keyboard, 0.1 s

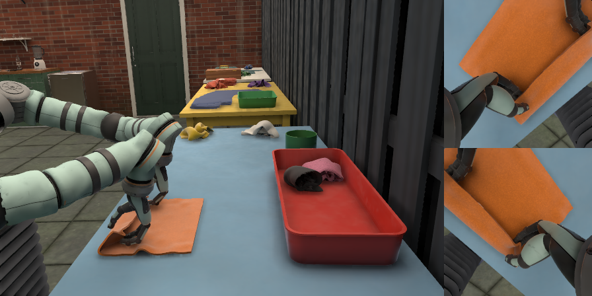R -243 392 699, -78 62 4, 62 78 -3, 27, tips 13 20 104, 18 59 106, 4 60 106. L -233 395 870, -78 62 4, -62 -79 3, 12, tips 13 -27 104, 17 -52 105, 3 -53 106. Base. Camera 425, -1 29 96, 100 4 0

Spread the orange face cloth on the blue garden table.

R> d2 s1 L> d2 x1 middle 0 1 0
